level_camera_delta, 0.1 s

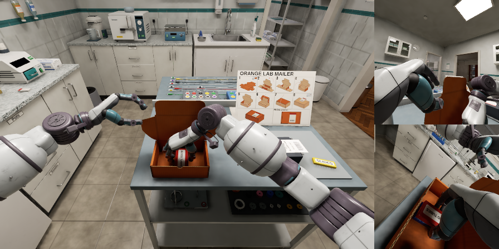R -27 570 492, 0 99 11, -100 0 0, 60, tips 21 15 153, 29 96 155, 5 96 154. L -181 371 541, 86 47 18, -19 63 -75, 40, tips 21 -28 153, 30 -88 154, 6 -88 155. Base. Head 0 38. Camera 1458, 0 62 79, 100 0 0

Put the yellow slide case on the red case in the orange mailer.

R500500500500500500505t500500499i500504500m500505500 L500500500500500500499t500500500i500501500 B500500500
